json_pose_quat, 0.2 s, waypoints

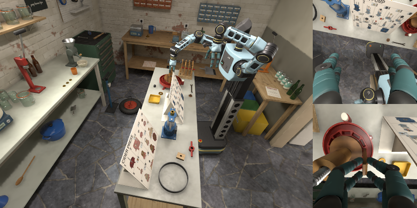R 570 -142 218, 0 0 -100, 15 99 0, 7, tips 19 -11 131, 19 12 131, -19 11 131, -19 -12 131. L 368 259 534, 0 0 -100, 0 -100 0, 112, tips 19 66 131, 19 -66 131, -19 -66 131, -19 66 131. Base. Camera 822 1283 1022, -6 -75 -66, -100 4 6
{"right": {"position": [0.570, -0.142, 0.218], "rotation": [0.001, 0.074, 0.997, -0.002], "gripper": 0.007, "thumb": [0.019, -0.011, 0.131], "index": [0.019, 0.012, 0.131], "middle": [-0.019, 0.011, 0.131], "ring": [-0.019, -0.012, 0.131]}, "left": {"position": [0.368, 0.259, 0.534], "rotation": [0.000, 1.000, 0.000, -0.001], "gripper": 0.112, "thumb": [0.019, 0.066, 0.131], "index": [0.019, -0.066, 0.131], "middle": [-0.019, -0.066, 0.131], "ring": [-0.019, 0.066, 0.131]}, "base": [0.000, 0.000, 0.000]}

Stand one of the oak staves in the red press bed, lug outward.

{"right": {"position": [0.570, -0.142, 0.212], "rotation": [0.002, 0.074, 0.997, -0.002], "gripper": 0.000, "thumb": [0.019, -0.004, 0.128], "index": [0.019, -0.001, 0.125], "middle": [-0.019, -0.002, 0.125], "ring": [-0.019, 0.000, 0.125]}}
